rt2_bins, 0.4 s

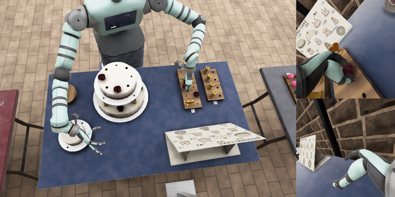R 703 -307 164, 4 86 -51, 100 -4 0, 81, tips 13 -1 104, 18 79 105, 3 128 86. L 558 272 48, 0 0 -100, -97 26 0, 34, tips 13 -15 104, 18 -62 105, 3 -62 105. Base. Camera 960 -204 1117, -35 19 -92, 37 93 5

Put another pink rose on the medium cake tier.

0 128 128 128 128 128 128 0 128 128 128 128 128 128 128 128 128 128 127 137 128 128 128 199 127 129 128 128 128 128 128 130 128 128 128 128
